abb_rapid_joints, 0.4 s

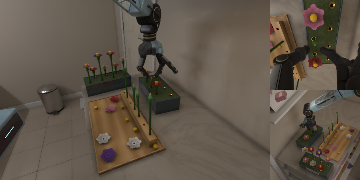R joints -20 41 18 81 -16 57 41, 737 402 160, 6 1 -100, 100 0 6, 26, tips 0 -26 176, 30 119 162, 0 24 178, -30 118 163. Torso joints 439. Camera 543 -266 479, 13 85 -51, 98 -18 -5
MoveAbsJ [-19.8,41.0,18.1,80.9,-15.9,57.2,41.4], vmax, fine, tool0;
g_MoveTo 26.4;
Set_thumb [0.0,-25.9,175.5];
Set_index [30.3,119.1,161.7];
Set_middle [0.0,23.8,178.0];
Set_ring [-30.3,118.0,162.7];
Set_torso [439.0];

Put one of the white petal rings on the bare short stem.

MoveAbsJ [-14.4,33.2,17.5,88.2,-11.6,56.8,42.5], vmax, fine, tool0;
g_MoveTo 42.1;
Set_thumb [0.0,-34.9,175.6];
Set_index [30.3,124.5,156.9];
Set_middle [0.0,32.8,178.0];
Set_ring [-30.3,124.5,157.2];
